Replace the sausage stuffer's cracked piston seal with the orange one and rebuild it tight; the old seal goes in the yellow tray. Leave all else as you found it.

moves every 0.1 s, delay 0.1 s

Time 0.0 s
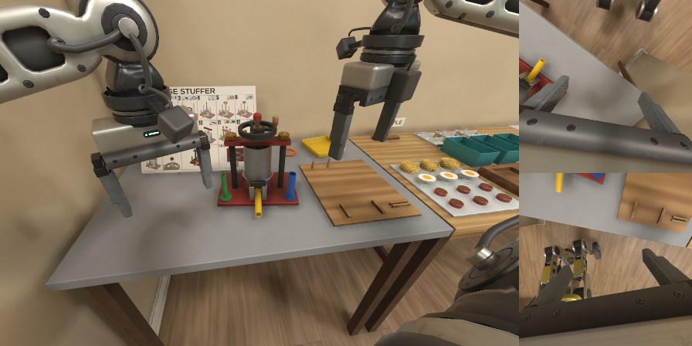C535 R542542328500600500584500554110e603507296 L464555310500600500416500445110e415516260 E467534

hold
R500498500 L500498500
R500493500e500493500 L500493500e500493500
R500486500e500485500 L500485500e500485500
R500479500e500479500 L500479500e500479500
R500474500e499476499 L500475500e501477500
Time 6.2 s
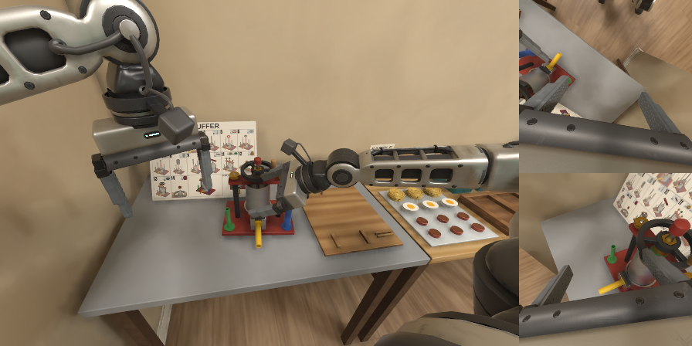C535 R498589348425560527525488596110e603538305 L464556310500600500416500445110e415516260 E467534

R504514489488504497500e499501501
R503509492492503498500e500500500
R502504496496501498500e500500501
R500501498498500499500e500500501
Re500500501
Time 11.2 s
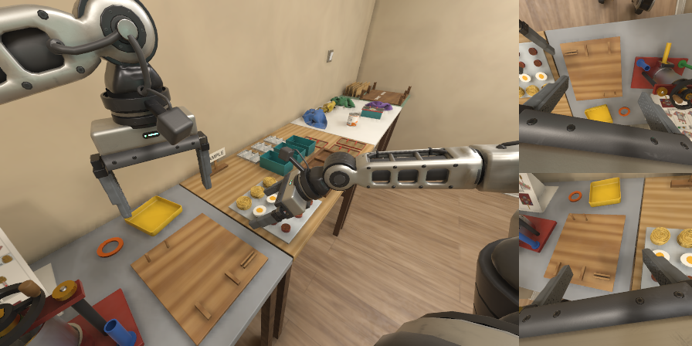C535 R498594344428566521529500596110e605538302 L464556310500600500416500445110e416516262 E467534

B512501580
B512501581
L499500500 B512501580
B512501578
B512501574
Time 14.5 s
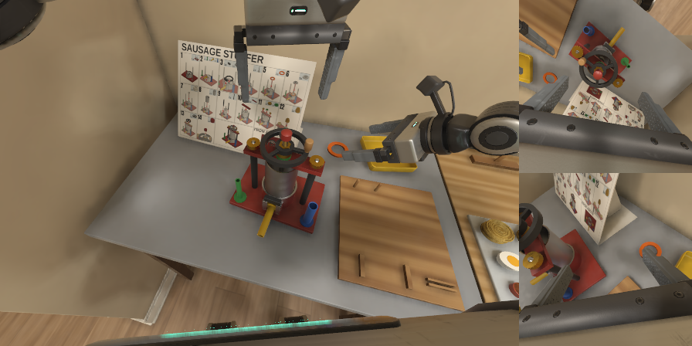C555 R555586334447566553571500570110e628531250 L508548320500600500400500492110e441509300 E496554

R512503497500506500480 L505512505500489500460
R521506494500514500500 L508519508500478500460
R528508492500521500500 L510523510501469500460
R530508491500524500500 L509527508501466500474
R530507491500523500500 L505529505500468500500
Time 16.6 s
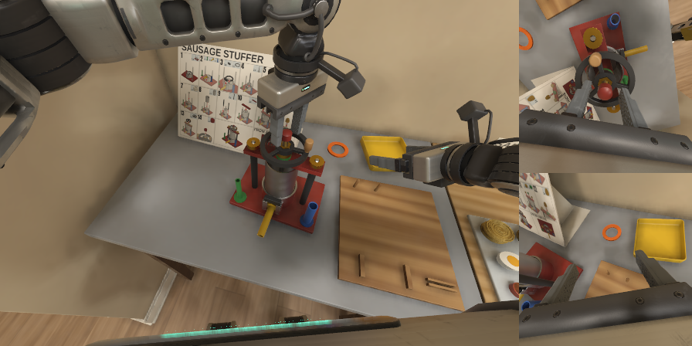C555 R574591329477566571595500531090e629526238 L512573324500600500424500435044e443520302 E496554

L500500500500500500468
L500500500
hold
L500498500
L500494500
L500490500
L500486500
L500488499
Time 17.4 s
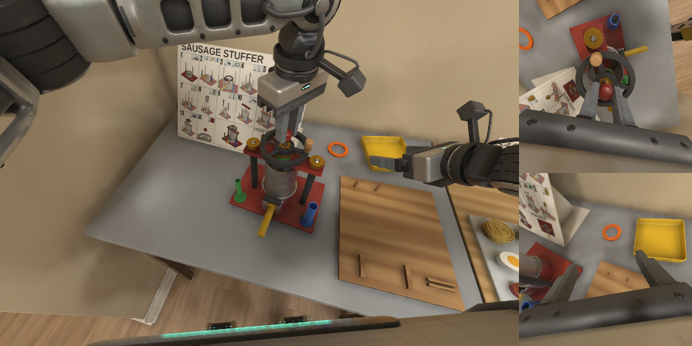C555 R574591328476566571595500531090e629526238 L512572324500600500424500435021e443519302 E496554

L500491500
L500494500
hold
hold
hold
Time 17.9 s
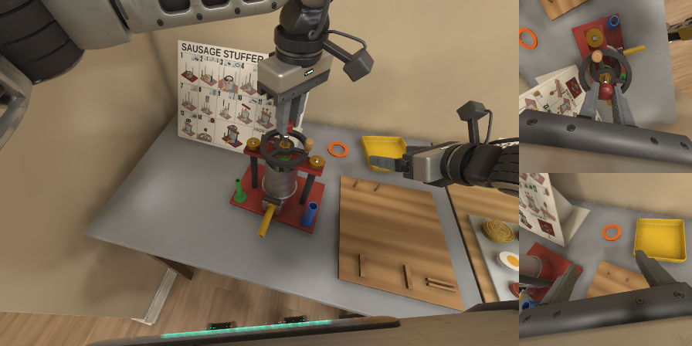C555 R574591329477566571595500531090e629526238 L512567324500600500424500435021e444517302 E496554

L500494500
L498489498500499500500
L493491492500497500500
L487500485500495500500
L479514478500492499500
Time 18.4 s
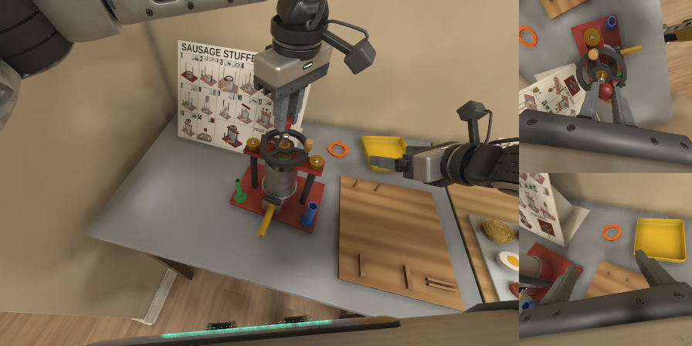C555 R574591329476566571595500531090e629526238 L510564321500600500426500433021e442515301 E496554

L473527472500488500500
L470535468500485500500
L471537468500483500500
L474539472499482500500
L479543477499482500500
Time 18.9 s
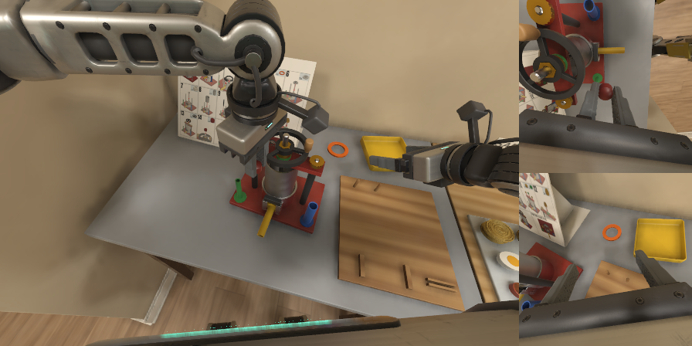C555 R574591329476566571595500531090e629526238 L496580306500600501445501416021e425521300 E496554

L486550484500481500500
L491556490500480500500
L494560494500481500500
L496560496500482500500
L498556498500485500500e503531496
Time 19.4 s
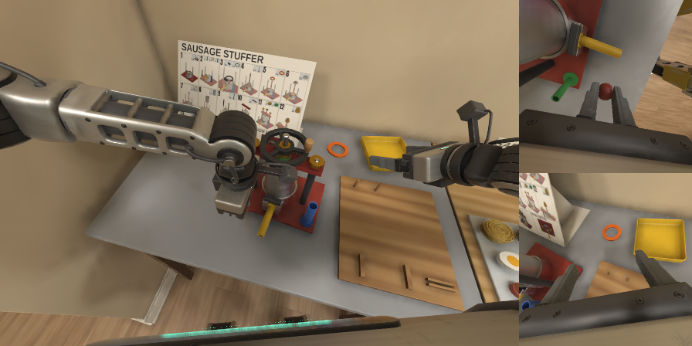C555 R574591329477566571595500531090e629526238 L489609299500600500477500403021e419536298 E496554

L499551499500489500500e505526496
L500540500501494499500
L500529500
L499518500500499500500
L500510500
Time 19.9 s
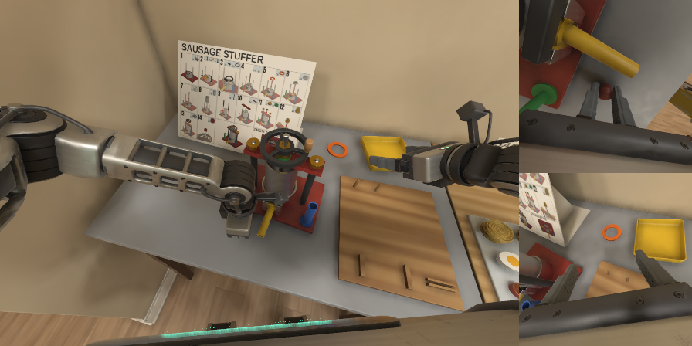C555 R574591329477566571595500531090e629526238 L489631298500600500491500400021e422550296 E496554

L500504500
hold
hold
L500500500
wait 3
L500500500500500500523
hold
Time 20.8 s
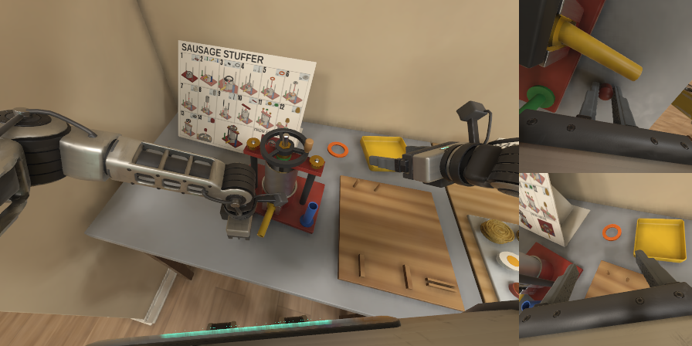C555 R574591329476566571595500531090e629526238 L489632299500600500492500400021e422551295 E496554

hold
hold
L500498500
L500493500
L500482500
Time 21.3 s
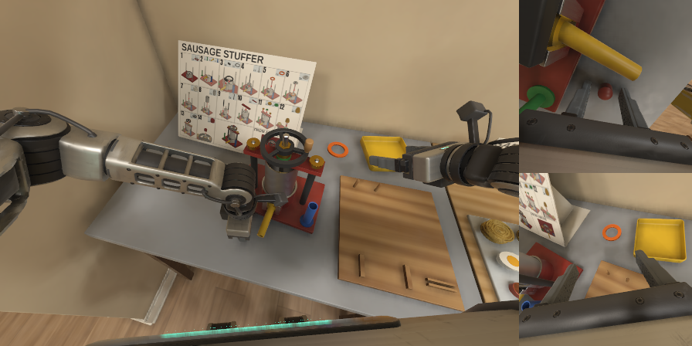C555 R574591329476566571595500531090e629526238 L489632298500600500492500400044e422551295 E496554

L501467500
L501455500500500500540
L501446501500499500540
L501442502500499500540
L503440502500499500536
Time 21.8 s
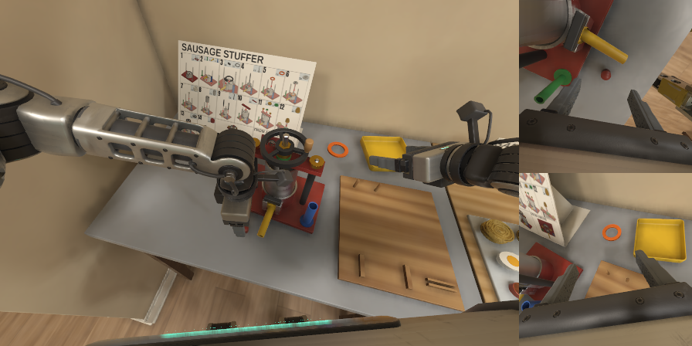C555 R574591329476566571595500531090e629526238 L489610299500600500493500400084e419541297 E496554

L504440504
L506441506
L509446509499499500500
L513457513
L518469518500499501500
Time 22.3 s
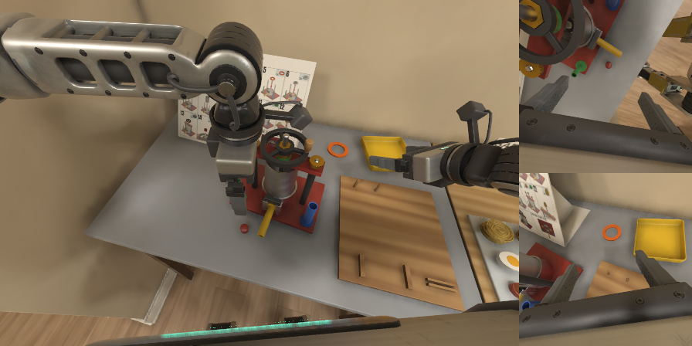C555 R574591329477566571595500531090e629526238 L493579302501600500494500400110e420525298 E496554

L525477526
L530481532500499500500
L532484536
L530489534
L522500525
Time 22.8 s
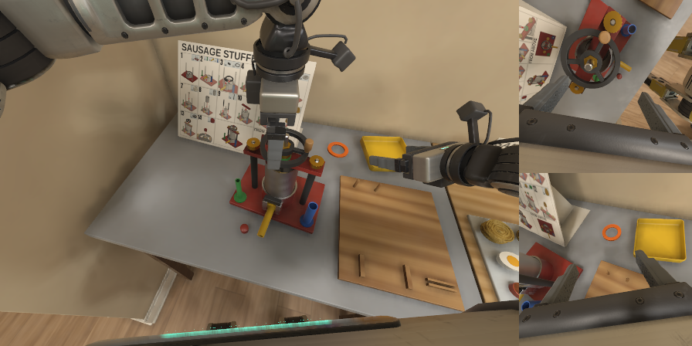C555 R574591329477566571595500531090e629526238 L508568320500600499495499400110e439518302 E496554

L513510516
L506516508
L502514502
L500508500
hold
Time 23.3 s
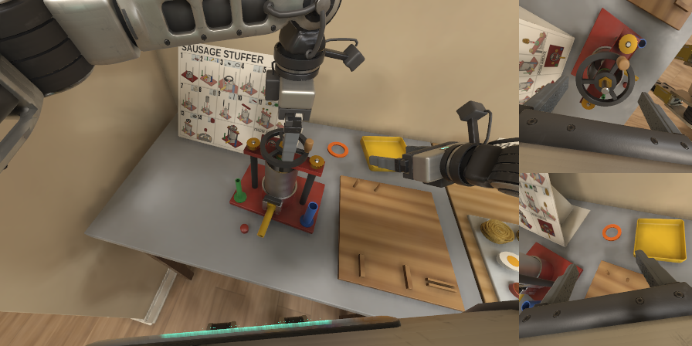C555 R574591329476566571595500531090e629526238 L512573324500600500495500400110e444520302 E496554

hold
hold
L500504500
L499510500500499500500
L499515500
L500517500
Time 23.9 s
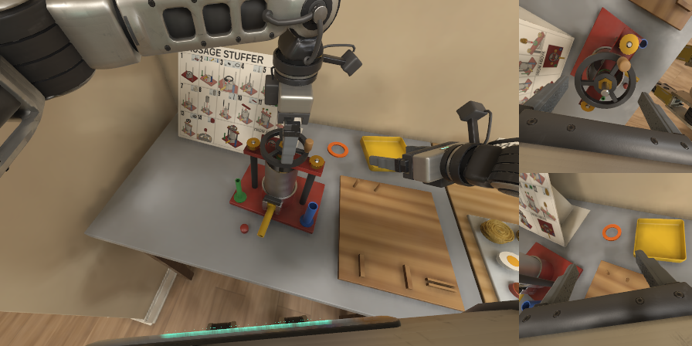C555 R574591329476566571595500531090e629526238 L512575324500600500496500400110e443522302 E496554

L500515500
L500510500
L500504500
L500501500500500500460
L500500500500500500460
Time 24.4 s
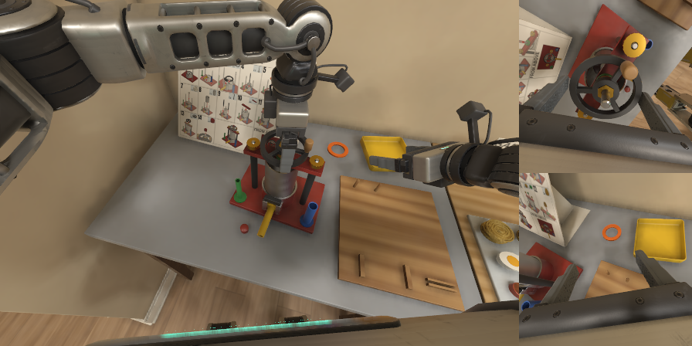C555 R574591329477566571595500531090e629526238 L512581324500600500496500400110e443525302 E496554

L500500500500500500490
L500500500500500500490
L500500500500500500490
L500496500
L500492500
L501485500
L500480500
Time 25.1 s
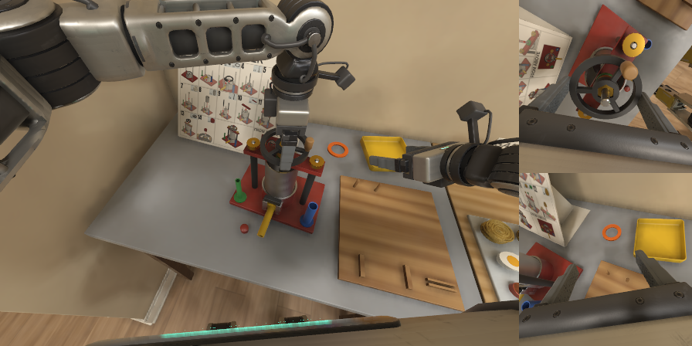C555 R574591329477566571595500531090e629526238 L512580324500600500496500400103e443524302 E496554

L500475500
L499472500
L493471501
L485476502
L471491503
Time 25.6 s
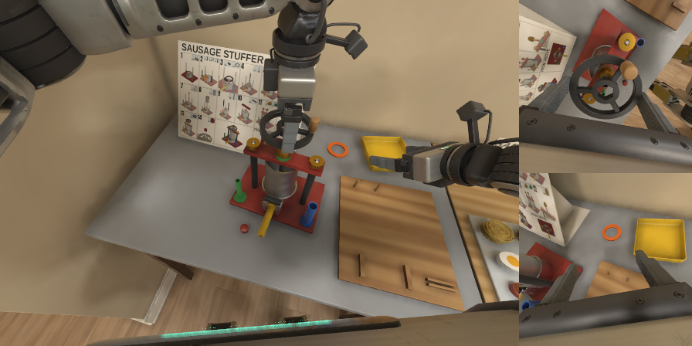C555 R574591329476566571595500531090e629526238 L511567324500600500496500400103e442517302 E496554

L459507505500501500500
L451522506e454510494
L448531507e453515491
L448535507e455516488
L449536506500501500500e459517486
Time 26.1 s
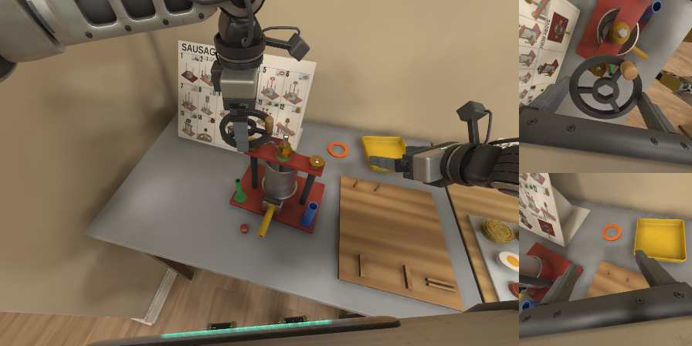C555 R574591329476566571595500531090e629526238 L486574327500600500495500400103e418522297 E496554

L449536506
L449536506
L448536507500501501500
L449536507
L450536506
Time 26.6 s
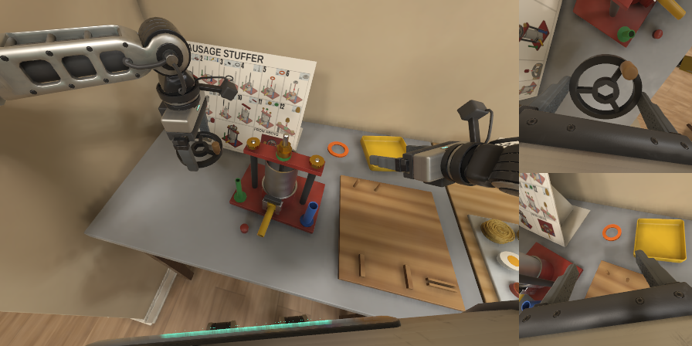C555 R574590329476566571595500531090e629526238 L461591330500600500494500400103e402529289 E496554

L450538506500501500500
L453541506
L457544505
L467547504500500500500
L477547503
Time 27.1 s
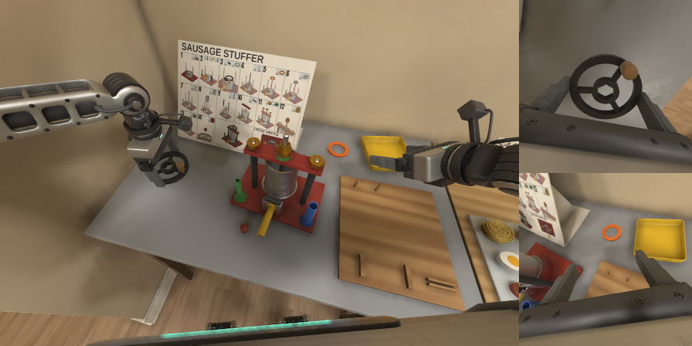C555 R574590329476566571595500531090e629526238 L436613332500600500492500400103e391538279 E496554

L488540502
L496529501
L500518500
L501511500
hold
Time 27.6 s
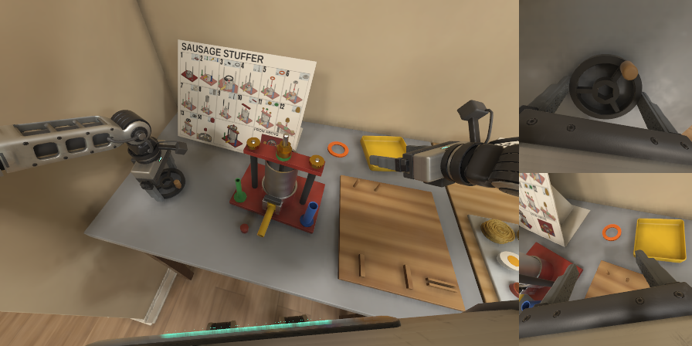C555 R574590329477566571595500531090e629526238 L429632333500600500492500400103e393547279 E496554

hold
R500500501
hold
L500500500
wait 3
L500500500500500500510
hold
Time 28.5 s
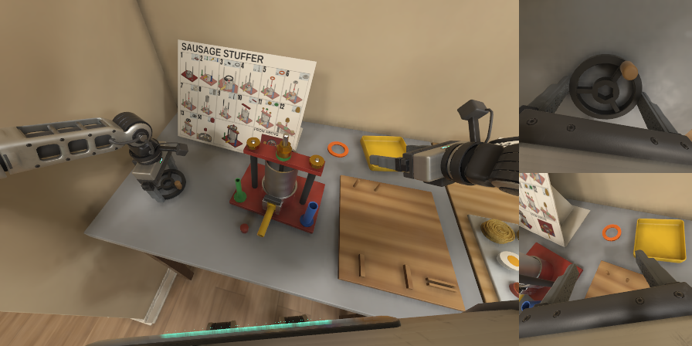C555 R574590329476566571595500531090e629526238 L429632333500600500492500400103e393547279 E496554

hold
L500495500
L500488500
L500475500500501500500
L501462500500503500500
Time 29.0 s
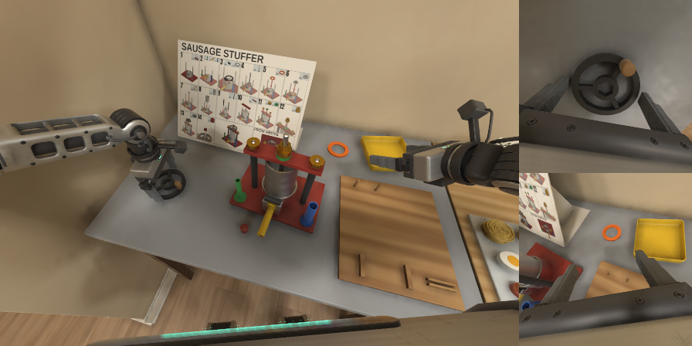C555 R574590329476566571595500531090e629526238 L429629333500600500492500400110e392546279 E496554

L508452500500514500500
L518448499500527500460
L529452498499536500460
L536460498499540501460
L541469498500542501478
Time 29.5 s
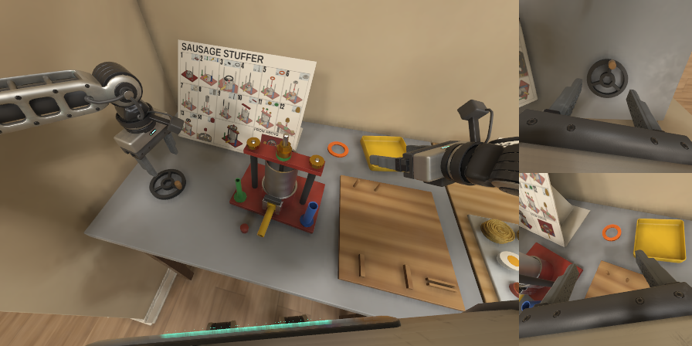C555 R574590329477566571595500531090e629526238 L440602333500600500445500417061e392534281 E496554

L542475498500542500500
L541478498499542500500
L540478498500542500500e523487518
L540478498500542500500
L540478498500542500500
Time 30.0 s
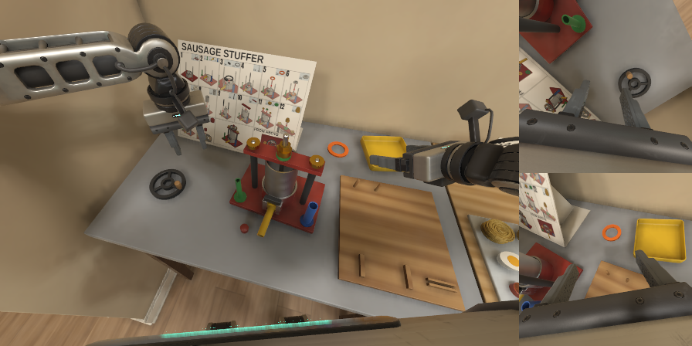C555 R574590329477566571595500531090e629526238 L460590332500600501404500473048e401530289 E496554

L542478498500542500500
L543477497500542500500
L546477497500541500500
L548478497500538500500
L542488498500529500500
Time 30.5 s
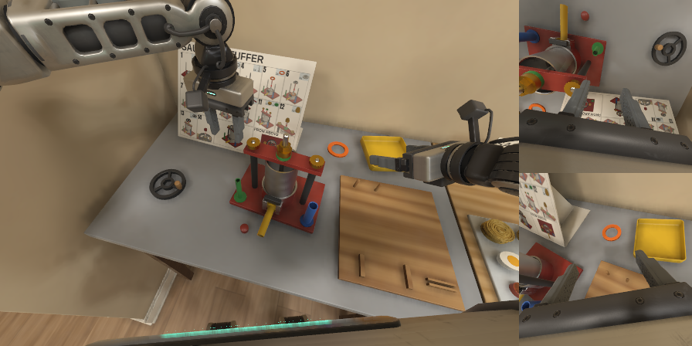C555 R574590329477566571595500531090e629526238 L484578331500600500412500548048e417524297 E496554

L531500499500519500500
L516510499500510500500
L506515500500504500500
L501511500
L500505500
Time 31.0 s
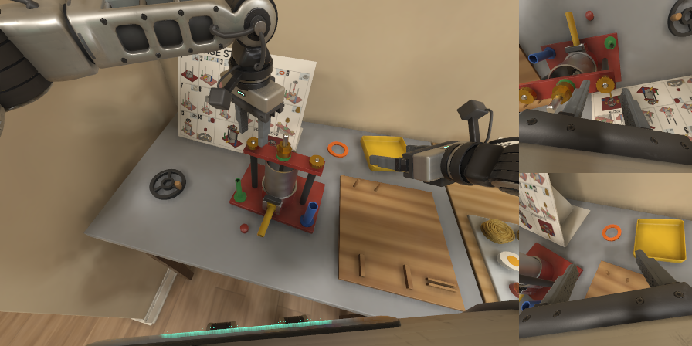C555 R574590329477566571595500531090e629526238 L495581330500600500427500569048e429525301 E496554

hold
L499500500
hold
hold
L501505500
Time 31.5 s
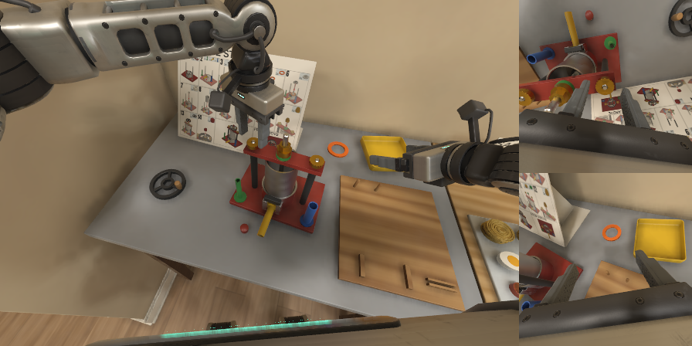C555 R574590329476566571595500531090e629526238 L495581330500600500427500568048e429525301 E496554

L501511500500501500500
L501513500
L500510501500500500500
hold
L500502500500500500460
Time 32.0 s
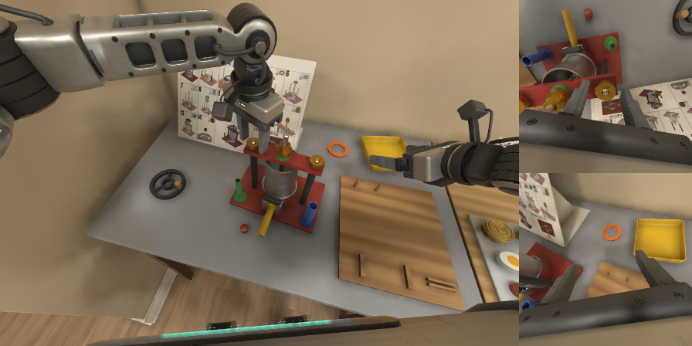C555 R574590329477566571595500531090e629526238 L495586331500600500427500569048e429527301 E496554

L500500500500500500460
L500500500500500500460
L500500500
L500500500500496500500
L500500500500475500500
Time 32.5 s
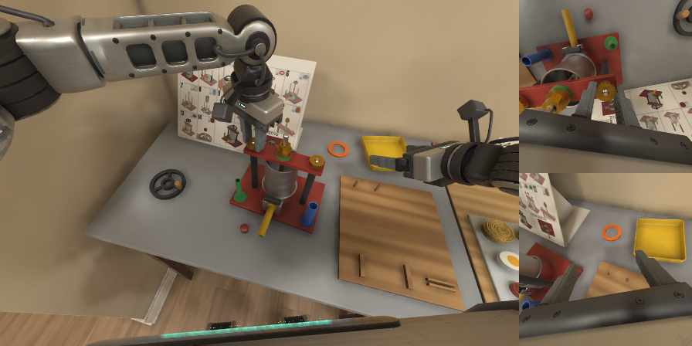C555 R574590329477566571595500531090e629526238 L495586330500600500427500568029e429528301 E496554

L500500500500453500500
L500500500500442500500
L500500500500439500500
L500500500500439500500
L500500500500440499500
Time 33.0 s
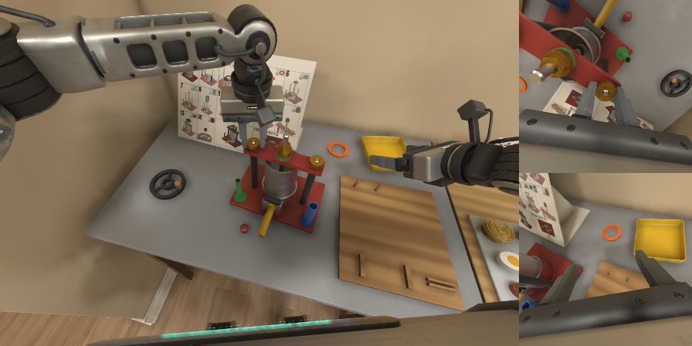C555 R574590329477566571595500531090e629526238 L495586331500600500401500485028e430528301 E496554

L500500500501440499500e500496500
L501500500501439500500
L501500500500439500500
L501500500500440499500
L501500500501440499500
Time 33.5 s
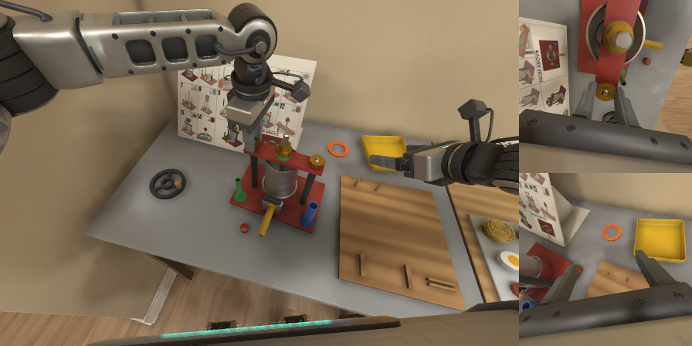C555 R574590329477566571595500531090e629526238 L495585330500600500481500402028e430526301 E496554

L501500500501439499500
L501500500501439499500
L501500501501439500500
L501501501501440500500
L501501501501440500500
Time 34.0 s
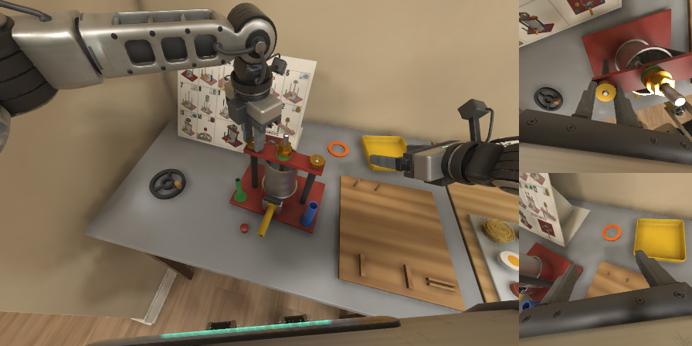C555 R574590329477566571595500531090e629526238 L495585330500600500573500431028e430526301 E496554

L501501501501439500500
L501501501501439500500
L500501501501440500500
L500501501501440500500
L500501501501439500500e500497500
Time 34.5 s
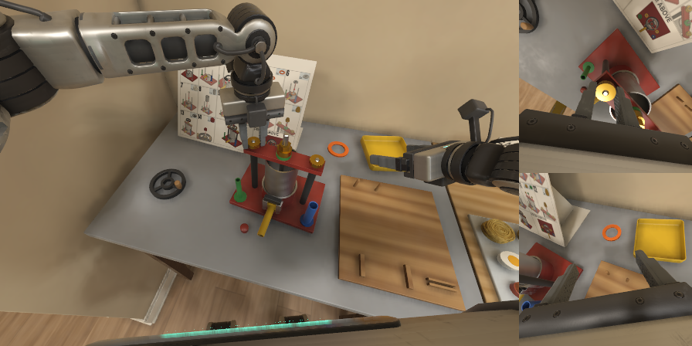C555 R574590329477566571595500531090e629526238 L495585330500600500594500535028e430526301 E496554

L500501501500439500500
L500501501500439499500
L500501501501444499500
L500501501501464500500
hold
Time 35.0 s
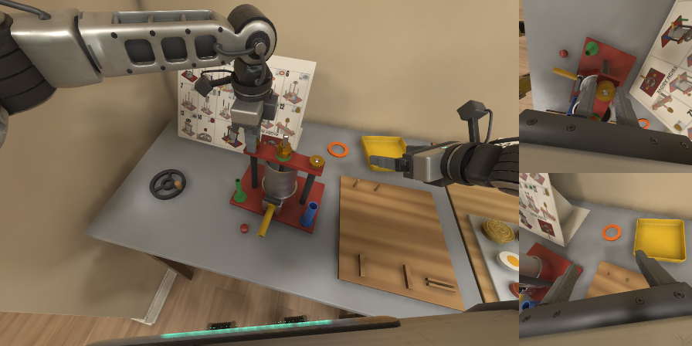C555 R574591329477566571595500531090e629526238 L495586330500600500513500599028e430526301 E496554

L500501501500498500500
hold
hold
L500501500500500500516
hold
hold
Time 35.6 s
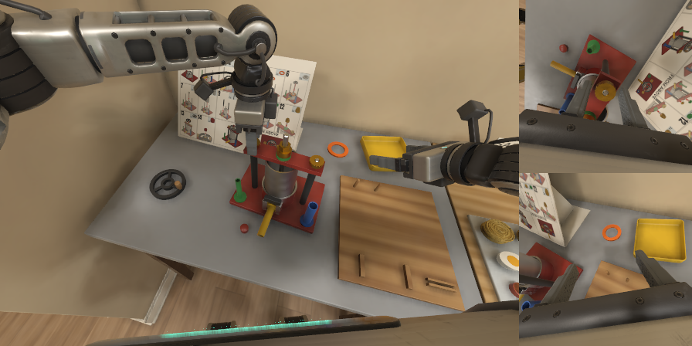C555 R574591329476566571595500531090e629526238 L495586330500600500511500599044e430526301 E496554

hold
L500500500500504500500
L500500500500525500500
L500500500500547500500
L500500500500558500500
